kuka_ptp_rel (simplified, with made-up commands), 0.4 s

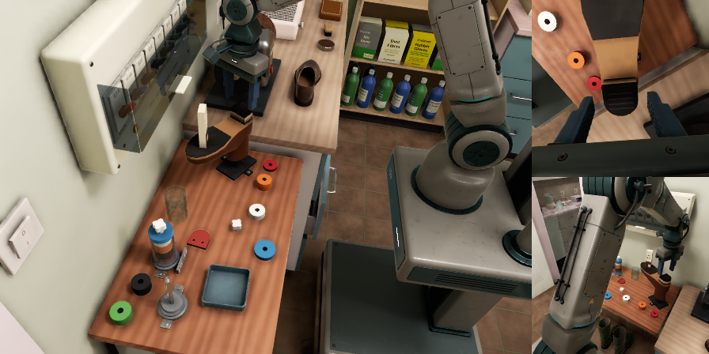R joints 4 25 -7 97 3 58 109, 565 -79 217, 0 0 -100, 86 -51 0, 59. Torso joints 412. Camera 445 702 790, 4 -69 -73, -99 -13 7

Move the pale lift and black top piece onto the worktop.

PTP_REL {A1 -0.01, A2 0.24, A3 0.00, A4 0.49, A5 0.06, A6 -0.72, A7 -0.06}
